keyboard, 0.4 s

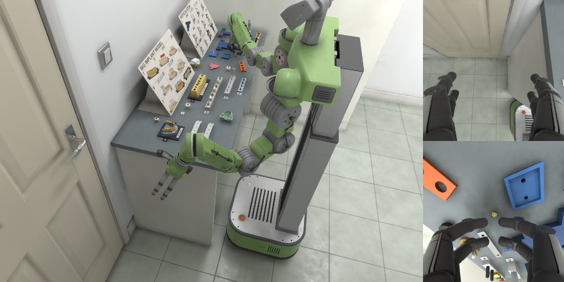R 209 1059 1862, 15 97 21, -81 0 59, 15, tips 18 -16 131, 18 15 131, -18 15 131, -18 -15 130. L -139 958 730, -44 89 12, 27 0 96, 126, tips 18 74 147, 18 -74 147, -18 -74 147, -18 74 147. Base. Camera 1085, 2 71 70, 100 -3 0

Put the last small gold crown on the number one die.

R> f18 w3 e1 x1
